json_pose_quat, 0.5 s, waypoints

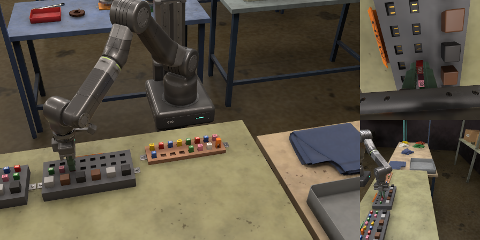R 453 -467 61, 0 0 -100, 100 -1 0, 12. Base. Camera 1478 -339 971, -78 18 -60, 23 97 0
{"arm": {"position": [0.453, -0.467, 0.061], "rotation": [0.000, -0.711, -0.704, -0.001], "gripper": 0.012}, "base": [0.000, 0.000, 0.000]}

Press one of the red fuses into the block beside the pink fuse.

{"arm": {"position": [0.452, -0.466, 0.046], "rotation": [0.002, -0.711, -0.703, -0.001], "gripper": 0.000}}
